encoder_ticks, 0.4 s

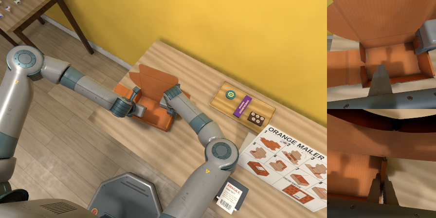R joints 85 21 -108 79 89 -71 58, 677 -111 43, 0 -1 -100, 0 -100 1, 9. L joints 103 17 -122 111 65 -62 103, 623 51 126, 39 0 -92, 0 -100 0, 0. Torso joints 746. Base. Camera 347 -247 1042, 32 19 -93, 42 -91 -4
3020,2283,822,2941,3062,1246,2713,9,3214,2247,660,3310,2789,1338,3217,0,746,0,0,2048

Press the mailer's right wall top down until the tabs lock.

3020,2285,823,2943,3063,1247,2713,0,3173,2043,681,3287,2636,1191,3445,0,745,0,0,2048
